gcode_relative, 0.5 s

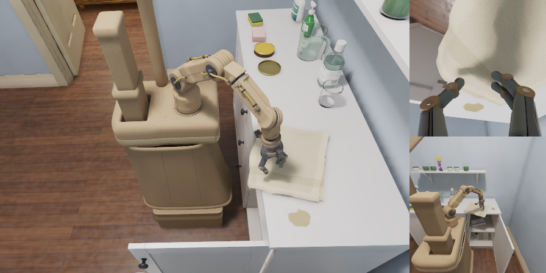R 358 -300 916, 16 -13 -98, 87 49 8, 40, tips 0 -27 122, 10 26 123, -10 27 123. Camera 157 -805 1749, -3 61 -79, 100 -1 -4

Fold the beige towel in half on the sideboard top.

G91 G1 X3.5 Y0.0 Z-0.5 A-0.7 B0.1 C0.1 S39.6
